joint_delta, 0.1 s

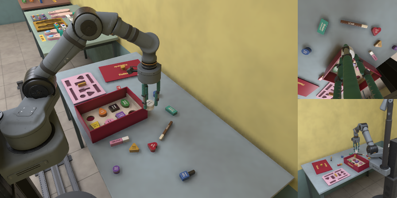R joints -58 72 39 84 -19 66 -24, 552 26 124, 0 -1 -100, -14 -99 1, 48. Torso joints 719. Base. Camera 152 -615 755, 41 66 -63, 85 -53 0

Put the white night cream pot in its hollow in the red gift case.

R417533472559510471554494 B500500500
